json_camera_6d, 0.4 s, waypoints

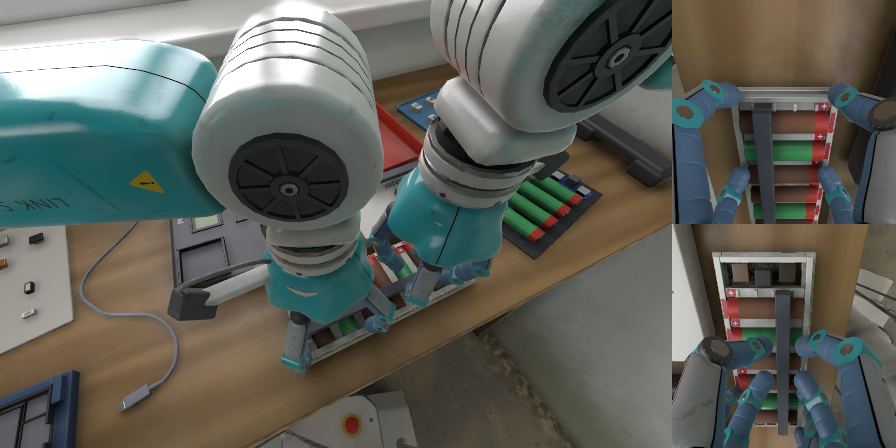R 81 43 287, 0 59 81, -34 76 -56, 28, tips 0 -20 123, 21 0 123, 0 21 123, -20 0 123. L -12 83 295, 2 59 81, -94 -26 21, 87, tips 0 50 123, 50 0 123, 0 -50 123, -50 0 123. Base. Head -7 53. Camera 311, 0 -60 -80
{"right": {"position": [0.081, 0.043, 0.287], "rotation": [0.942, 0.272, -0.198, -0.336, 0.760, -0.557], "gripper": 0.028, "thumb": [0.000, -0.020, 0.123], "index": [0.021, 0.000, 0.123], "middle": [0.000, 0.021, 0.123], "ring": [-0.020, 0.000, 0.123]}, "left": {"position": [-0.012, 0.083, 0.295], "rotation": [-0.337, 0.766, -0.548, -0.941, -0.262, 0.213], "gripper": 0.087, "thumb": [0.000, 0.050, 0.123], "index": [0.050, 0.000, 0.123], "middle": [0.000, -0.050, 0.123], "ring": [-0.050, 0.000, 0.123]}, "base": [0.000, 0.000, 0.000], "head": [-0.119, 0.931]}

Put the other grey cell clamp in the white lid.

{"right": {"position": [0.084, 0.049, 0.298], "rotation": [0.942, 0.271, -0.198, -0.335, 0.759, -0.558], "gripper": 0.028, "thumb": [0.000, -0.020, 0.123], "index": [0.021, 0.000, 0.124], "middle": [0.000, 0.020, 0.124], "ring": [-0.021, 0.000, 0.124]}, "left": {"position": [-0.013, 0.089, 0.301], "rotation": [-0.336, 0.758, -0.558, -0.942, -0.276, 0.193], "gripper": 0.093, "thumb": [0.000, 0.050, 0.123], "index": [0.049, 0.000, 0.123], "middle": [0.000, -0.056, 0.124], "ring": [-0.051, 0.000, 0.123]}, "base": [0.000, 0.000, 0.000], "head": [-0.119, 0.930]}
